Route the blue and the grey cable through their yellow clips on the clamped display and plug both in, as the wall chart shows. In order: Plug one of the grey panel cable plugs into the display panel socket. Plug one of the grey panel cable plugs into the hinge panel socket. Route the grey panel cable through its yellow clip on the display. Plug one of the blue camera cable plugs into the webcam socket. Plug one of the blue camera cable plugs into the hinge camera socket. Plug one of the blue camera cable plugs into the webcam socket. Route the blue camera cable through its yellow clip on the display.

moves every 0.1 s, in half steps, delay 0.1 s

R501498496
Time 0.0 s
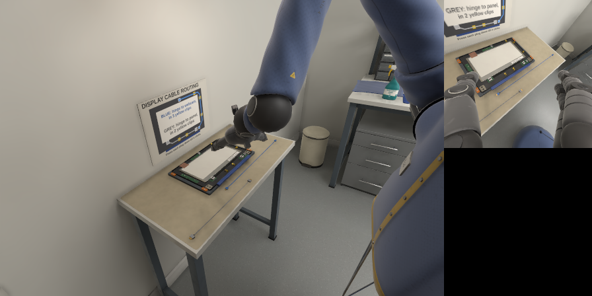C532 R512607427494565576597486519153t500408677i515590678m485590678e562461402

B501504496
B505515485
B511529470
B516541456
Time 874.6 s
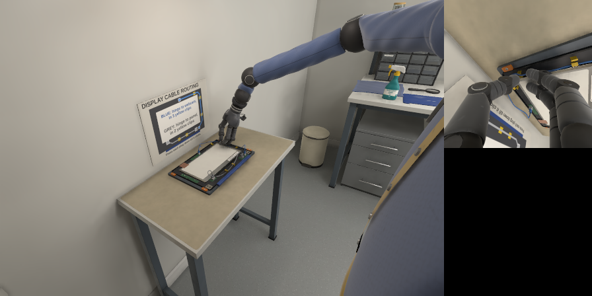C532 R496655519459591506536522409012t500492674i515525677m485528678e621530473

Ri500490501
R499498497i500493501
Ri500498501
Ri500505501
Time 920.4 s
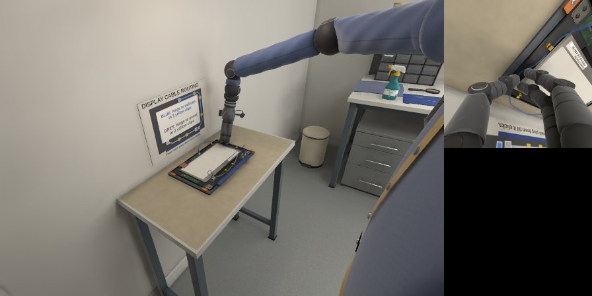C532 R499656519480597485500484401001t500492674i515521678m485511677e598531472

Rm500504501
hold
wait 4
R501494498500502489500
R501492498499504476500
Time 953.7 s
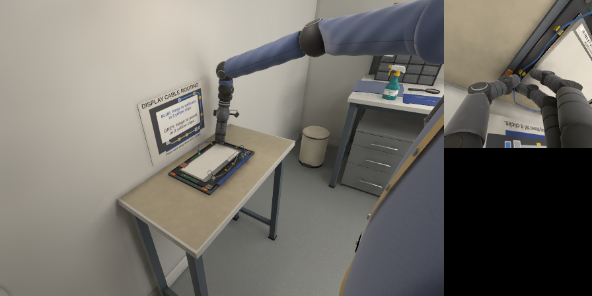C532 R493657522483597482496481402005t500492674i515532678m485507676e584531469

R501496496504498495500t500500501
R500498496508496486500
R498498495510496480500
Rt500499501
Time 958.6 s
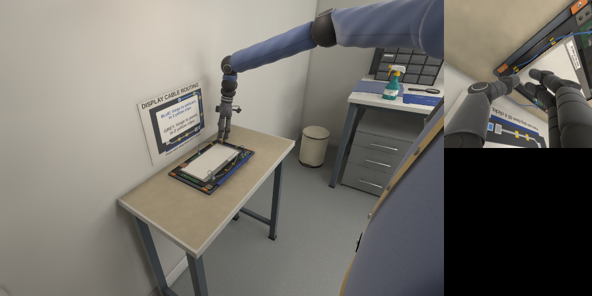C532 R495650519478596483520488403013t500492674i515531678m485524678e595524472

R501494487499484515500
R500494494499492508500
hold
hold
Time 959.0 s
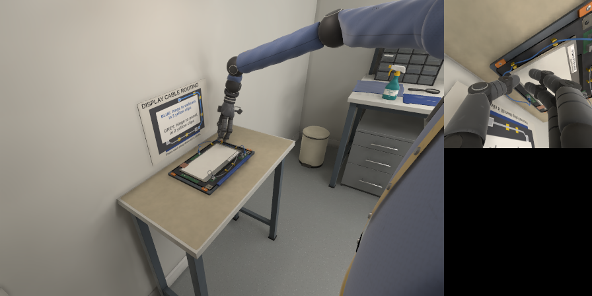C532 R495649518472594481530490405013t500492674i515530678m485524678e601525473

hold
hold
R498496493507502492500
R495496492517504485500
R489496489521502480500
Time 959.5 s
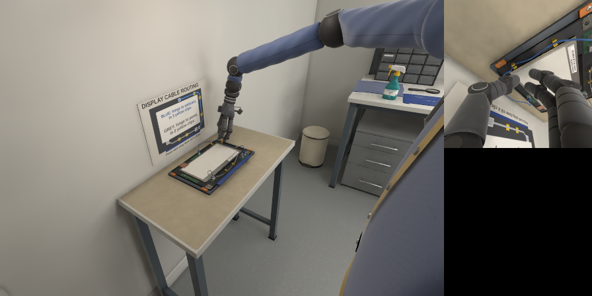C532 R495649517473595482529491405013t500492674i515530678m485524678e601524473

R493496491521502478500
R494498489521504478500
R494496489521504478500
R493496491521502478500
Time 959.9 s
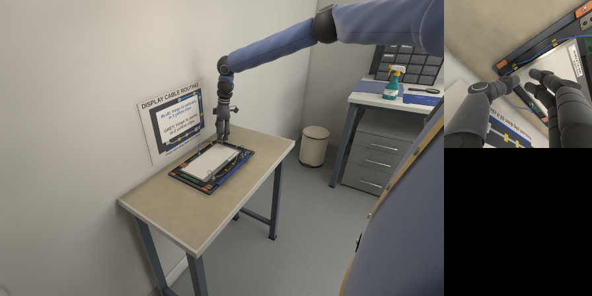C532 R493650516486599497527501404013t500492674i515530678m485524678e594521472

R493496491519502479500
R496498494512502485500
hold
R501496498
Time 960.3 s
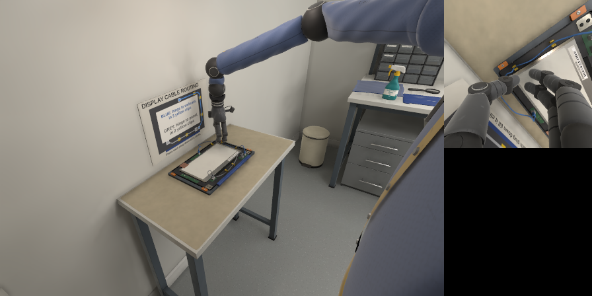C532 R492650515499600509526509404013t500492674i515530678m485524678e584518470

hold
hold
hold
hold
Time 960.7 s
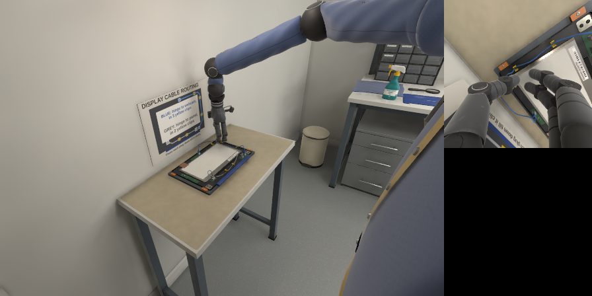C532 R492650516500600509526509404013t500492674i515530678m485524678e584518470

R497496497
hold
hold
hold
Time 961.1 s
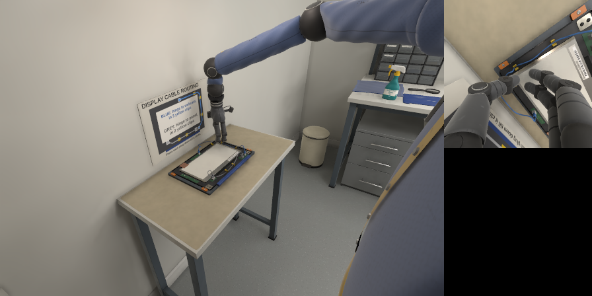C532 R492650515500600509526509404013t500492674i515530678m485524678e583518470

Ri500490500m500504500
hold
hold
hold
hold
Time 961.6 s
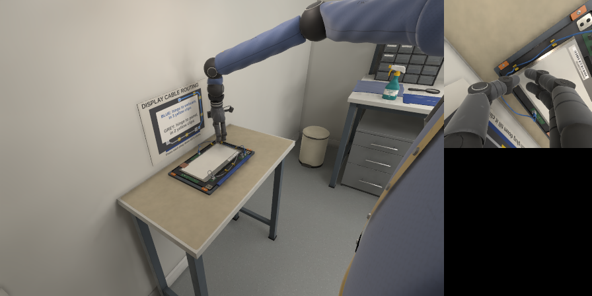C532 R492650515500600509526509404010t500492674i515521678m485528678e583518470

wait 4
R523498490488496504500
R544498481474492507500
R557500479469492509500
R555500479467492509500
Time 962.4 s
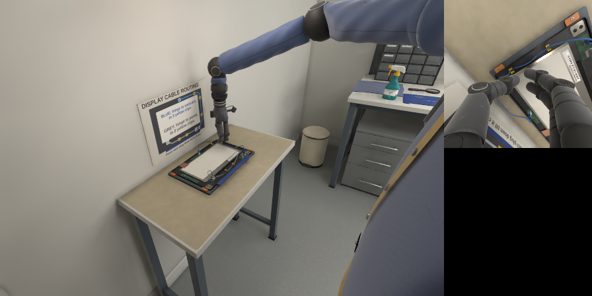C532 R496650514498600501528501404010t500492674i515521678m485528678e589519471

R550502481470492506500e518514503
R541504482473490504500
R532506483478490500500
R527508485482492495500
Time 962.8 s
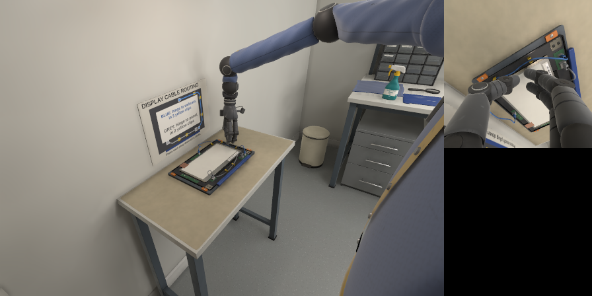C532 R506651509493598480535483408010t500492674i515521678m485528678e596520473

R518506488488492493500
R514508491492492493500
R511508489495492492500
R513508490495492492500
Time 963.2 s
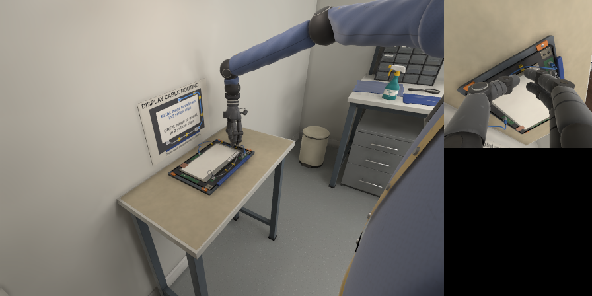C532 R510653507498595470539473412010t500492674i515521678m485528678e591522472

hold
R504500495499498497500
hold
hold
